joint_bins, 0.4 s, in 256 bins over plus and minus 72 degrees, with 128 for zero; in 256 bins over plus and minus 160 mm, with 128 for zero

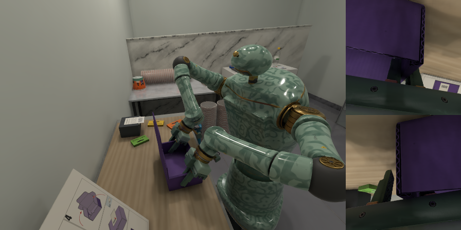R joints 144 6 -130 114 -126 75 -85, 566 -66 32, 58 -16 -80, 14 99 -10, 37. L joints 117 45 -101 121 -146 84 -129, 597 155 43, 57 -9 -81, 15 99 0, 9. Torso joints 143. Base. Camera 768 559 567, -30 -83 -47, -92 38 -6

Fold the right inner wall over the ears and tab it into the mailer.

127 128 128 128 128 128 128 84 128 128 128 128 128 128 128 0 128 128 128 128
